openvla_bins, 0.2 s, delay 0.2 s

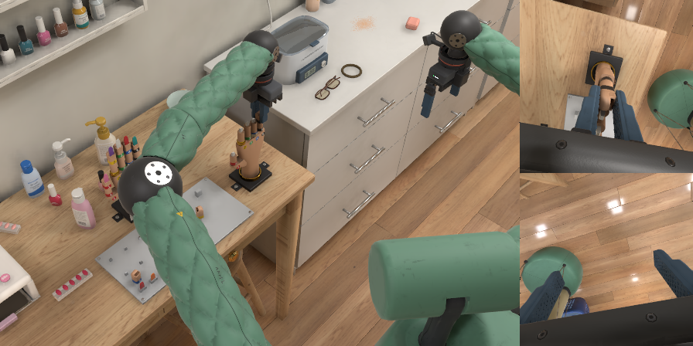R 448 -178 1590, -1 68 73, 73 -50 47, 110. L -1 -149 1650, -1 68 74, 73 51 -46, 17. Base. Camera 1313, 1 -68 -74

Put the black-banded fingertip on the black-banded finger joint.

128 128 128 128 128 128 255 128 127 126 128 128 128 65 128 128 128
